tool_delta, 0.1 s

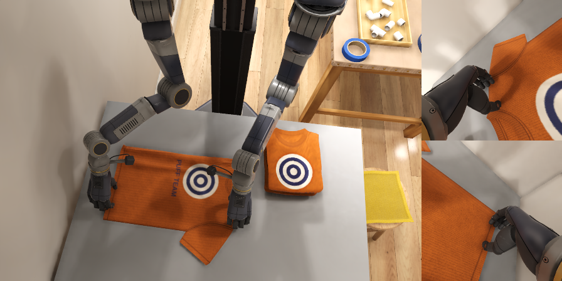R -362 1088 245, 0 100 0, -13 0 -99, 46, tips 15 16 124, 21 77 125, 4 78 125, -13 78 121, -27 80 109. L 63 1089 188, 0 100 0, 13 0 99, 46, tips 15 -16 124, 21 -77 125, 4 -77 125, -13 -78 121, -28 -80 109. Base. Camera 1890, -1 92 39, 100 1 0

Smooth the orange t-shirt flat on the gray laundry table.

R501500503500500500501t500500500i500500500m500500500r500499500l500500500 L499499507500500500501t500501500i500500500r500500500l500500500 B500500500
